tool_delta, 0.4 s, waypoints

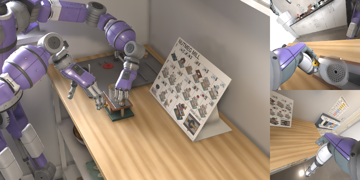R -170 805 1207, 0 100 0, 93 0 -36, 96, tips 15 -12 123, 21 106 124, 4 106 125, -13 107 122. L -59 1027 1535, -2 100 1, 36 0 93, 20, tips 14 -29 124, 23 -64 125, 6 -65 125, -11 -43 56. Base. Camera 1120, 0 54 84, 100 0 0

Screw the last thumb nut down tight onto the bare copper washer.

R500500500500500500500 L499500501499500542485t501488497i499506498m501507498r500500500 B500500500
